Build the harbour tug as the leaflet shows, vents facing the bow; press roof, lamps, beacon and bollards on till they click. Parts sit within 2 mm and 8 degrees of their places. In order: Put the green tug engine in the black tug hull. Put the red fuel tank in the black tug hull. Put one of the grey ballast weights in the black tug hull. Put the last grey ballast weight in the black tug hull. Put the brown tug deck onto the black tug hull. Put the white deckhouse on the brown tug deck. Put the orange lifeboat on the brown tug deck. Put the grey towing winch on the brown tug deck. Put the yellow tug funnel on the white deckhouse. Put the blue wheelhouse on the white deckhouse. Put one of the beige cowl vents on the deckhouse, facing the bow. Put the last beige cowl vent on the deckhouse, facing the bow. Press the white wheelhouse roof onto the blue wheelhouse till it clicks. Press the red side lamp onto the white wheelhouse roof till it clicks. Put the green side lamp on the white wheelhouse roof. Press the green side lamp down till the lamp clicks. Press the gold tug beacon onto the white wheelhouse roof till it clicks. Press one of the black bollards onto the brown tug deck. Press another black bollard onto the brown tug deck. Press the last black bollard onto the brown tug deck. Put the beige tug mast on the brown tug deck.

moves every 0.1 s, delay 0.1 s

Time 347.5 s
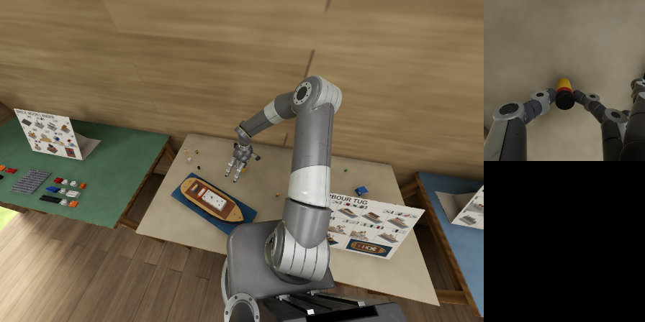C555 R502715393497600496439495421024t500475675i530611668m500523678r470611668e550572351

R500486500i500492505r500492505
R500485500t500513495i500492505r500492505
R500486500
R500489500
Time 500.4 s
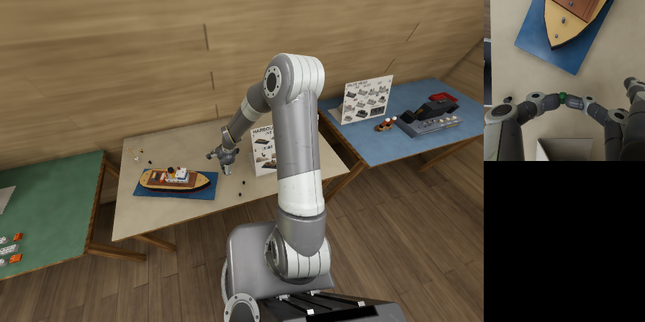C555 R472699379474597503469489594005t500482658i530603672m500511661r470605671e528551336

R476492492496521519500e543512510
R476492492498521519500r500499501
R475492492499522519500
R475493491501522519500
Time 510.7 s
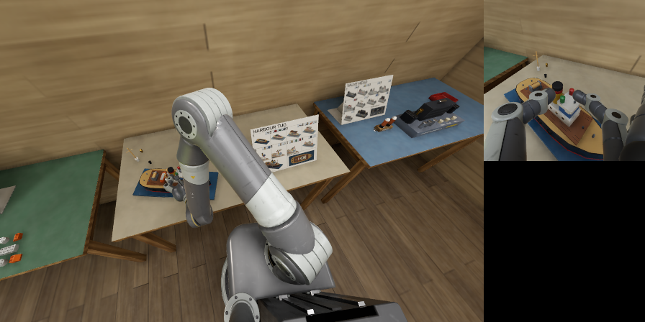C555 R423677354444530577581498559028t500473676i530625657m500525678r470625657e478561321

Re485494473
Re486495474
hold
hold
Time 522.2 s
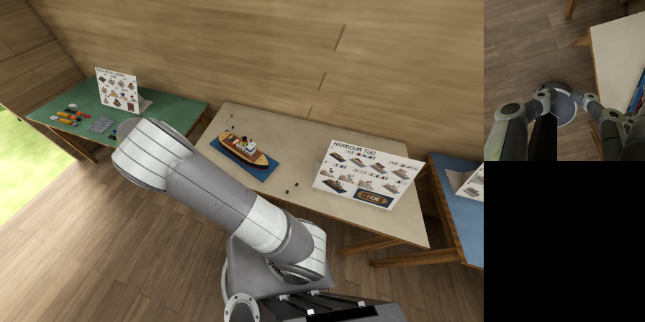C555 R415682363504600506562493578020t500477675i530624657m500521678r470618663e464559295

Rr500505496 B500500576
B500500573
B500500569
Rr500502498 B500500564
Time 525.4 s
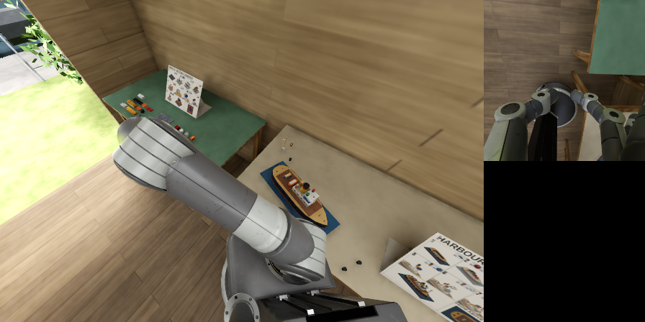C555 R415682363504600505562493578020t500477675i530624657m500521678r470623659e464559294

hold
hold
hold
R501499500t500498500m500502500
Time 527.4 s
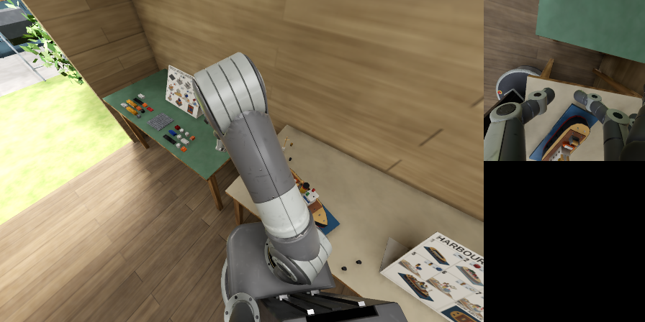C555 R484670396503600506546493588031t500471675i530624657m500526678r470623659e497543313

R555493526500494499500
R554494526500494499500e520504517
R555495526500494500500e520506518
R556496526500494500500
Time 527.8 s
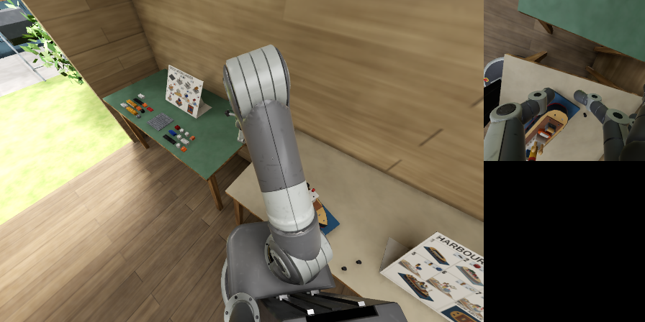C555 R508667408502600506537493593031t500471675i530624657m500526678r470623659e507543321

R556498526500494500500
R555501526500494500500
R555504526501494500500
R555507526501494500500
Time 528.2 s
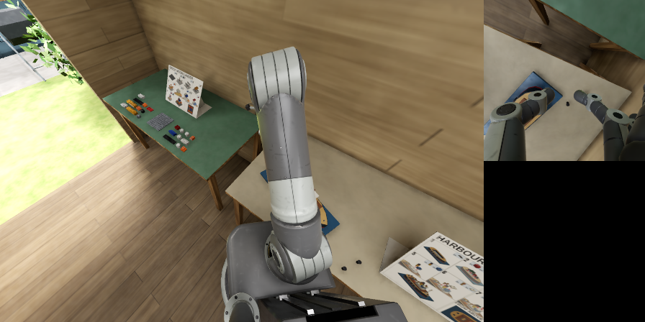C555 R533666419501600506528494596031t500471675i530624657m500526678r470623659e518548331

R554510526501494500500
R554514525501494500500
R552520524501495500500
R550526524501495499500
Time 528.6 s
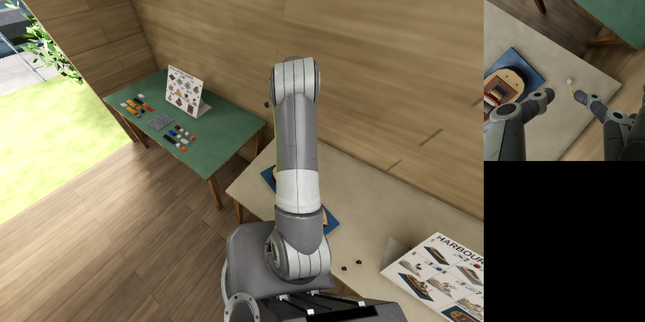C555 R557670431501600506519494598031t500471675i530624657m500526678r470623659e531557342

R546534522501495499500
R541541519501496500500
R533548516501497500500
R526553513501497500500
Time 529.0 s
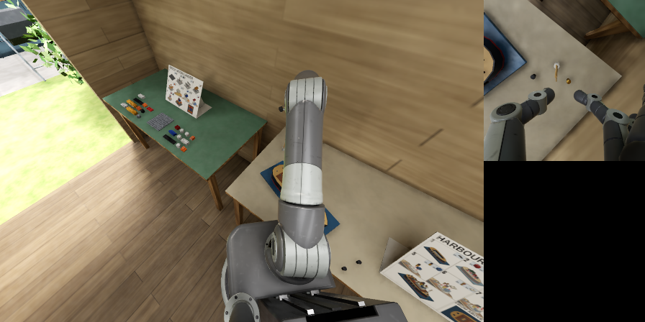C555 R577685440500600506511494599031t500471675i530624657m500526678r470623659e545574353

R517554509501497500500
R510551505
R504541503
R501530501
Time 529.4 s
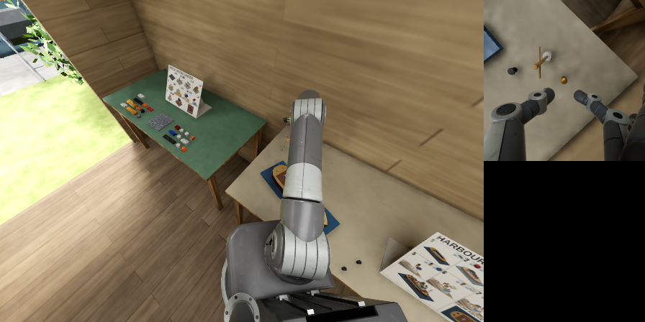C555 R586708444500600505507495600031t500471675i530624657m500526678r470623659e553594359

R499516501
hold
hold
hold
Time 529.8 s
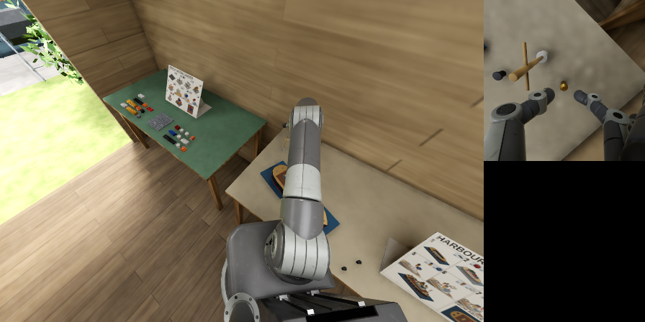C555 R587716445500600506507494600031t500471675i530624657m500526678r470623659e554600360

R499505500501500499500
R500511501
R500513501
R500512501
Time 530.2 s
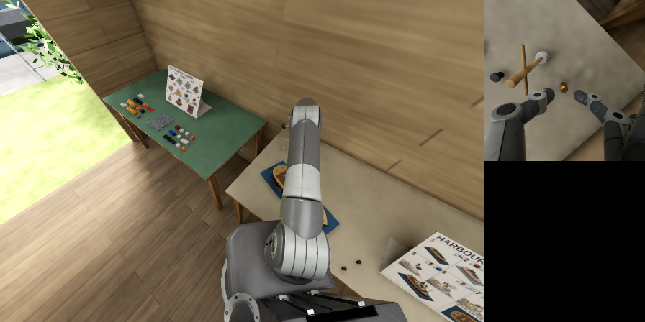C555 R587718445501600507507493599031t500471675i530624657m500526678r470623659e554601360

R500511500
R500510500
R500506500
R500504499
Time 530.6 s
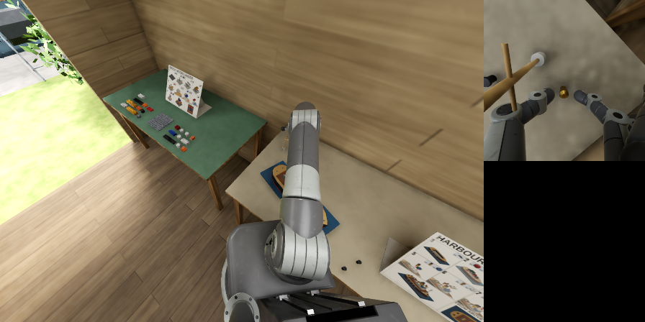C555 R587723445501600507507493599031t500471675i530624657m500526678r470623659e554605361

R500502499
R500501500
hold
hold
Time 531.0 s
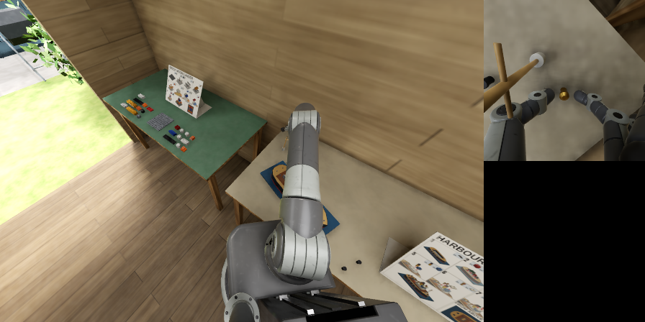C555 R587725445501600507507493599031t500471675i530624657m500526678r470623659e554605361

Rt500503500m500496500r500502498
Rt500504500m500495500
hold
Rt500504500m500495500
Rt500504500m500495500
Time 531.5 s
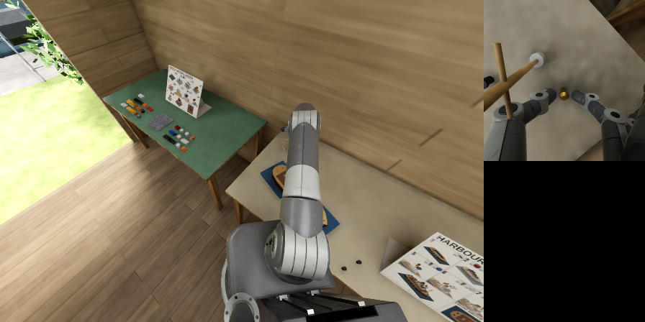C555 R587725445501600507507493599024t500475675i530624657m500522678r470622659e554605361

Rt500504500m500495500
Rt500504500m500495500
Rt500504500m500495500
R500497500t500501500m500499500
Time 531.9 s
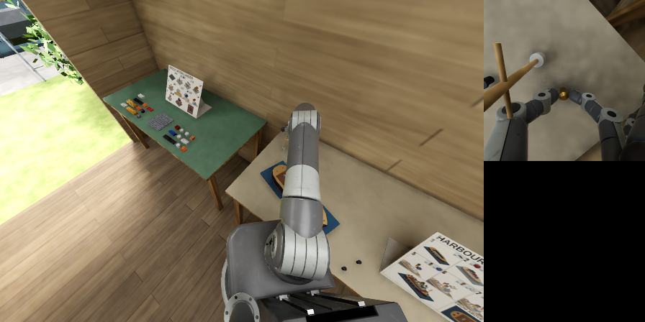C555 R587725445501600507507493599015t500479675i530624657m500517678r470622659e554605361

R500494500t500504499i500498502m500492497r500501499
R499490500t500509497i500494505m500484493r500498502
R499487500t500513495i500493506m500478490r500494505
R500484500i500492506m500480491r500492507
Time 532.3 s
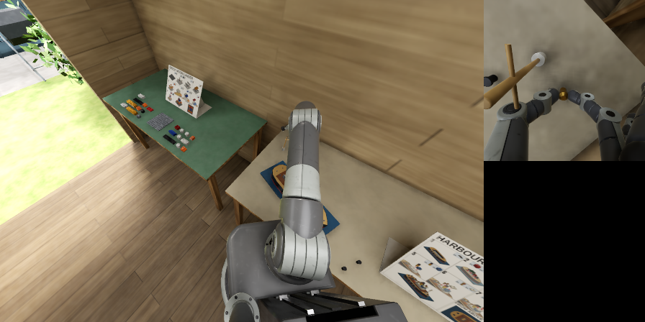C555 R586721445501600507507493599012t500480676i530621660m500515678r470620661e554603361

R500485499t500514494i500492506m500480491r500491507
R500486500i500492506r500493505
R500488500i500492505r500495504
Ri500492505
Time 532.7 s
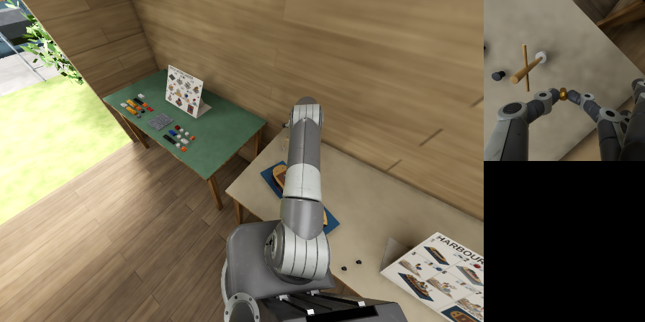C555 R586715445501600507507493599011t500480675i530612667m500515677r470611668e553598360

R501498500i500492505
Ri500492505
R500500500i500492504
R499499500i500493504
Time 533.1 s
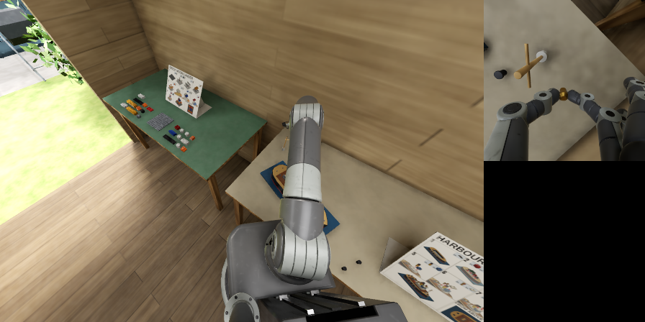C555 R587714445501600507507493599011t500480675i530602673m500515677r470606671e553597360

R500492499
R500484497i500496502
R500476490500502500500
R500470481500504500500e490463490
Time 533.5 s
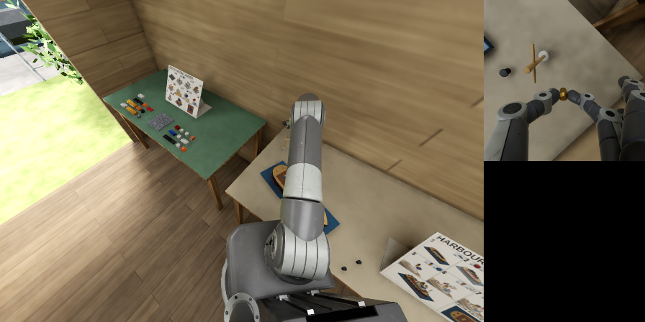C555 R586709444501600507508493599011t500480675i530596676m500515677r470606671e553594359

R500467470500507500500
R499467460500510501500
R500471452499512501500
R501475448499513500500
